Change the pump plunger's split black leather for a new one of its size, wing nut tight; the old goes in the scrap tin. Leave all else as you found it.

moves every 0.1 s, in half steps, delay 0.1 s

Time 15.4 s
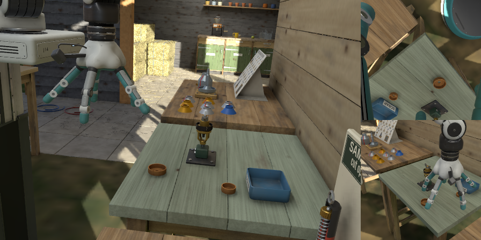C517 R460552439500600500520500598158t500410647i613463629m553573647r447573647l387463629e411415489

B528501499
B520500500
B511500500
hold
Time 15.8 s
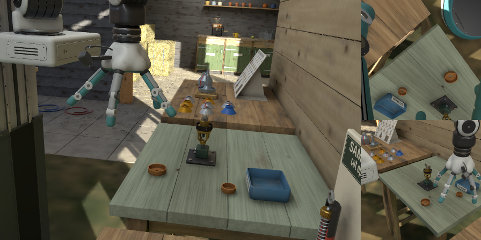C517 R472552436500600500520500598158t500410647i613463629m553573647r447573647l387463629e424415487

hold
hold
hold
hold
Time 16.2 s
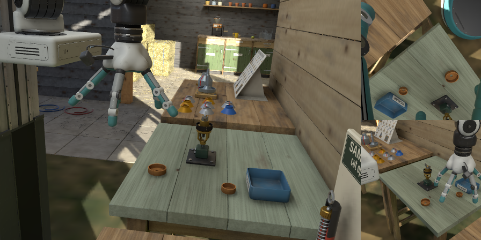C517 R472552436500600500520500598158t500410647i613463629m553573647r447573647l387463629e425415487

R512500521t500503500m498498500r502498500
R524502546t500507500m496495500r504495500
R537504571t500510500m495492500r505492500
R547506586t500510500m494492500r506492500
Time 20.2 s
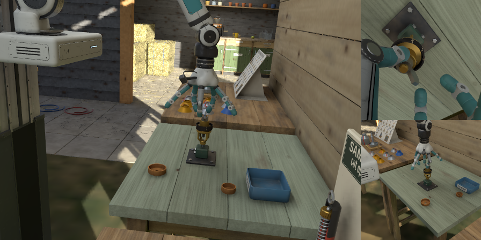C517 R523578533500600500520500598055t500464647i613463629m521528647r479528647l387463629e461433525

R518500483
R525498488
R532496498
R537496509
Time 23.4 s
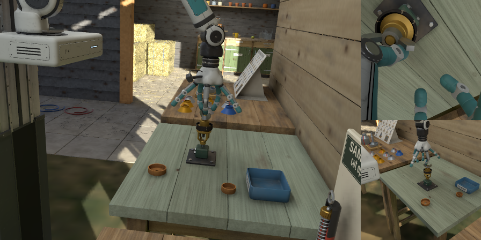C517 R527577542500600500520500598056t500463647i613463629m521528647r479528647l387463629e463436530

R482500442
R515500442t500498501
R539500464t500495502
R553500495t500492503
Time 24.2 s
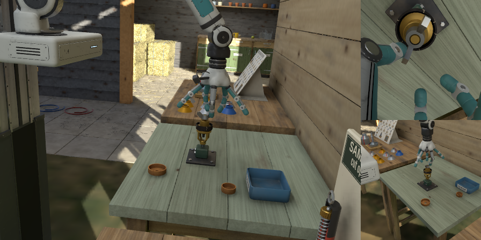C517 R533577539499600500520500598059t500459648i613463629m521528647r479528647l387463629e465439527

R440496508t500504499
R435498473t500504499
R465498448t500502499
R498500439
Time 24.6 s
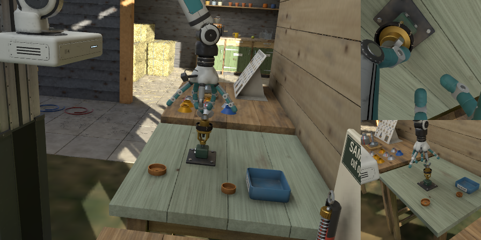C517 R523577537500600500520500598053t500467646i613463629m521528647r479528647l387463629e461433527

R530500451
R552500478t500496501
R551500501t500497501
R529498511t500499501
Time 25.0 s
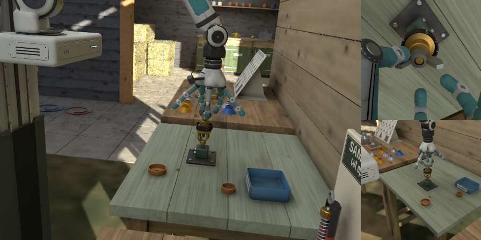C517 R532577532499600500520500598055t500464646i613463629m521528647r479528647l387463629e465438525

R504498503t500501500
R482502484t500501500
R476504478
R485500487
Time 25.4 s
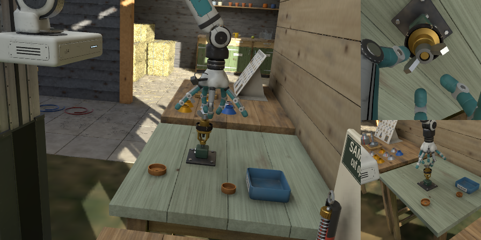C517 R531578531500600500520500598055t500464647i613463629m521528647r479528647l387463629e465438524

hold
hold
R484502490t500502500m499499500r501499500
R469504481t500505500m497496500r503496500
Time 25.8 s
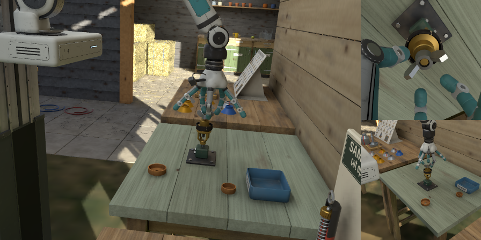C517 R530578530500600500520500598055t500464647i613463629m521528647r479528647l387463629e464437524

R475502485t500505500
Rt500505500m497496500r503496500
Rt500505500m497496500r503496500
Rt500505500m497496500r503496500
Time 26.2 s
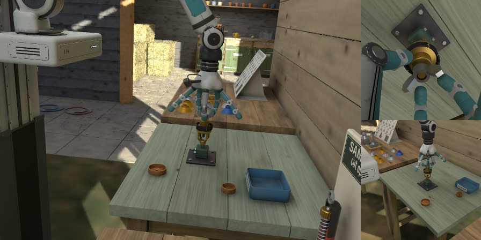C517 R526579528500600500520500598043t500471647i613463629m518524647r482524647l387463629e463436523

Rt500505500m497496500r503496500
Rt500505500m497496500r503496500
Rt500505500m497496500r503496500
Rt500505500m497496500r503496500
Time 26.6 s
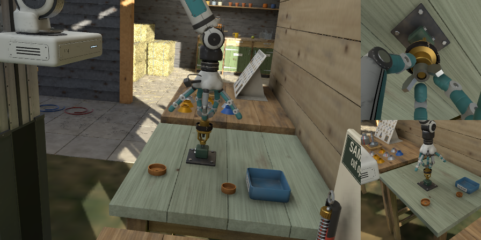C517 R526579528500600500520500598033t500477647i613463629m515520647r485520647l387463629e463436523

Rt500505500m496496500r504496500
Rt500505500m496496500r504496500
Rt500505500m496495500r504495500
Rm497495500r503495500
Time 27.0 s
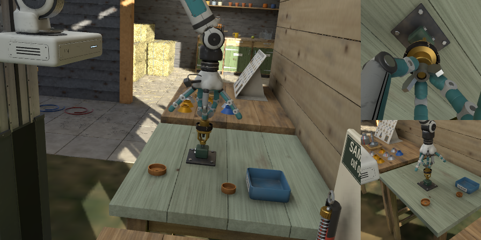C517 R526579528500600500520500598021t500482647i613463629m511516647r489515647l387463629e463436523

R497494499t500502499m499498499r501498499
R496490497t500505497i499500501m497496497r502496497l501500501
Rt500509495i497501503m496493495r504495496l503501503
Rt500508496i494502505m496494496l506502505
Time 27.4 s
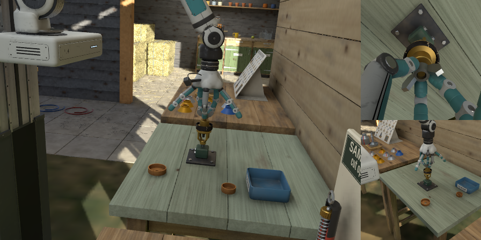C517 R526578528500600500520500598019t500483647i612463629m510515647r490514647l388463629e463435523

Ri494502505l506502505
Ri494502505m497494497l506502505
R497494499i494502505l506502505
R498474501i494502504l506502504
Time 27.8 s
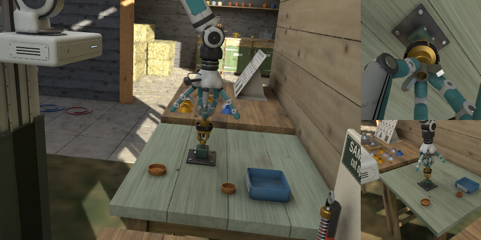C517 R526578528500600500520500598018t500483647i606465635m510515647r490514647l394465635e463435523

R500456509i494502504l506502504
R503460540i494502504l506502504
R508476574i494502504l506502504
R510502592t500508496i494502504m496493496l506502504
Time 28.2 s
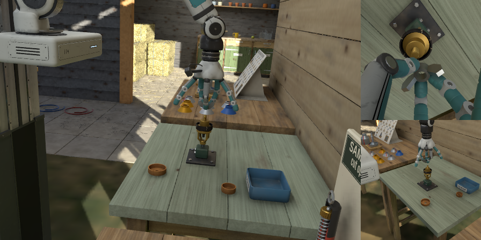C517 R527570534500600500520500598018t500483647i599468640m510515647r490514647l401468640e459432524

R510528592t500509495i493502504m496492496r504495497l507502504
R508554580t500510495i494502503l506502503
R508572565r504494496
R504586547t500509495i497501501m496492495l503501501
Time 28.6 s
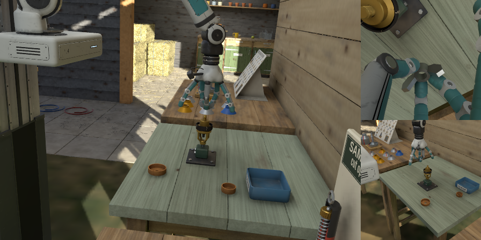C517 R530579553499600499520501598018t500484647i591470644m510515647r491514647l409470644e463438535

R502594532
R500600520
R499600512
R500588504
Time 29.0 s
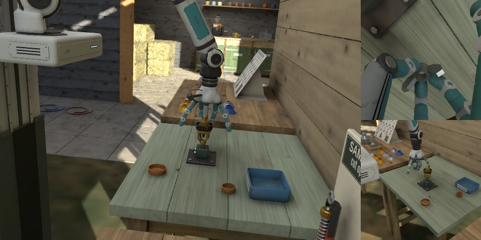C517 R531600560499600500520500598018t500484647i589471645m510515647r491513646l411471645e472454541

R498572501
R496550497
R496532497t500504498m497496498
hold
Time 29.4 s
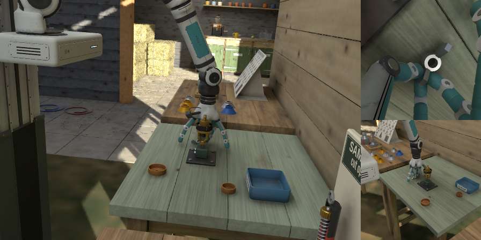C517 R531615561500600500520500598005t500491643i589471645m508509644r493508643l411471645e476467543

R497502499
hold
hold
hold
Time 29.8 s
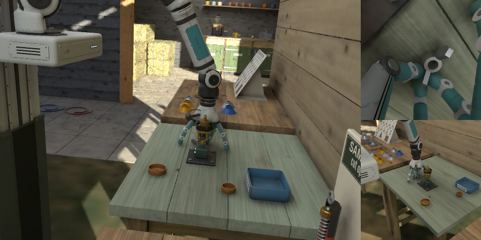C517 R531616561500600500520500598005t500491643i589471645m507509644r493508643l411471645e477468543

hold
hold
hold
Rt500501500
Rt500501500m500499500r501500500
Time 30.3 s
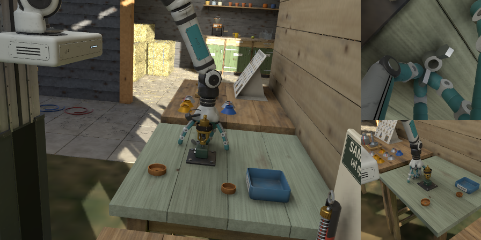C517 R531616561500600500520500598005t500491643i589471645m507509644r493508643l411471645e477468543

Rt500499500m500501500r500501500
Rm501501500r499501500
Rt500498500m501501500r499501500
Rt500497500i502500499m501502500r499502500l498500499
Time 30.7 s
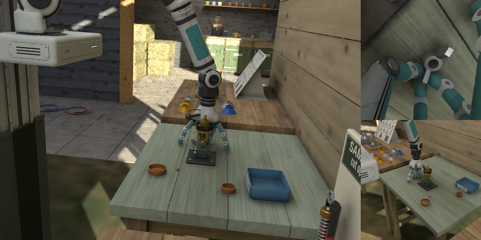C517 R531616561500600500520500598007t500490643i589471645m508510644r493509644l411471645e477468543

Rt500494500i503499499m503505500r497505500l497499499
Rt500488502i513496493m506509501r494509502l487496493
Rt500486503i516495491m507510502r492511503l484495491
Rt500489503i515495490m506508502l485495490
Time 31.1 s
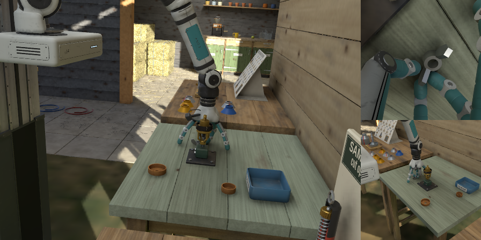C517 R531616561500600500520500598023t500481644i596469641m512516645r489515644l404469641e477468543

Rt500493501i511496491r496506501l489496491
Rt500496501i507498493m502503501r497504501l493498493
Rt500497501i505498495r498504501l495498495
Ri504499497m501502501l496499497
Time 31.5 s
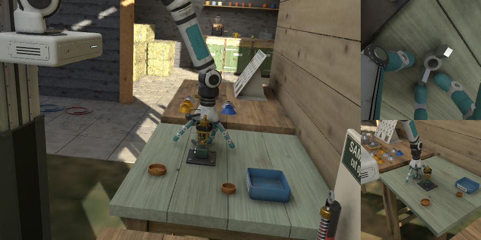C517 R531616561500600500520500598038t500473646i609464632m516521646r484522646l391464632e477468543

Ri502500499m501502501l498500499
Rt500498501i501500500m501502501l499500500
Rm501503501
R499498498
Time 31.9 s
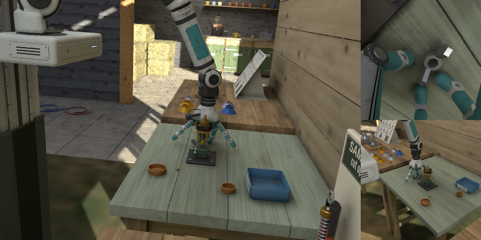C517 R531616561500600500520500598040t500472646i613464629m516522646r483523646l387464629e477468543

R499496498
Rr500500501
R497482499t500500499m501500500r500499500
R497460499m500499500
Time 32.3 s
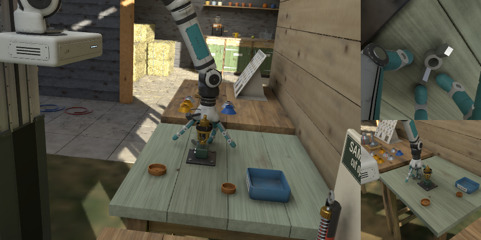C517 R531616561500600500520500598044t500470647i612464630m517524647r483524647l388464630e477468543

R496434497t500501499
R497412493t500501500
R497398488
R496396482
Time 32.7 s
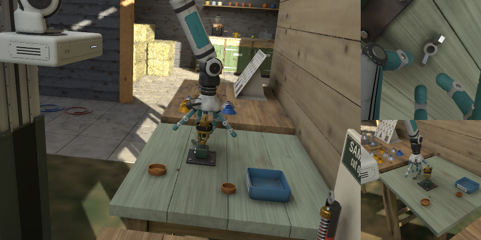C517 R531603560500600500520500598042t500471646i612464630m517524647r483523647l388464630e473457542

R494400472
R491404458
R490416441
R489434424
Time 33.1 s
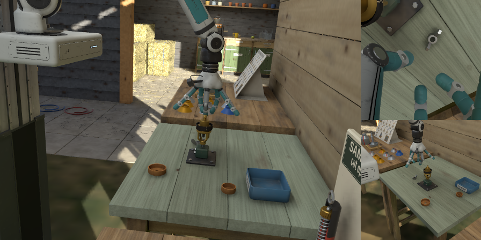C517 R530581554500600500520500598042t500472646i612464630m517524647r483523647l388464630e465441536

R486458409
R485482401
R487514416
R490548445
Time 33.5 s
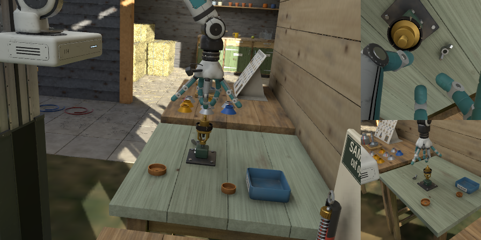C517 R527571536500600500520500598042t500472646i612464630m517524647r483523647l388464630e460432526

R494560474
R498548490
R496526497
hold
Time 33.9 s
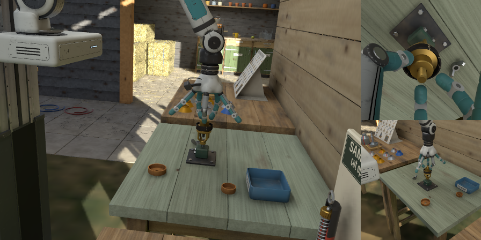C517 R526582528499600500520500598042t500472646i612464630m517523647r483523647l388464630e465438523

R497500499
hold
hold
R497500499t500503501m497496500r503497500
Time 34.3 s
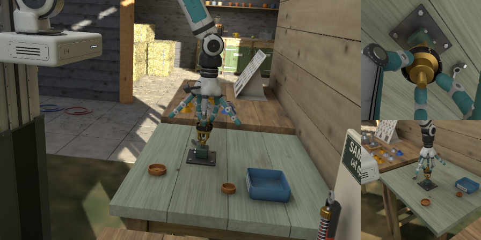C517 R526584528500600500520500598042t500472646i612464630m517523647r483523647l388464630e466439523

Rt500504501m496495500r503496500
R497500499t500505500r503496500
Rt500506499m496495499r503495499
Rt500506499m496495499r503495499
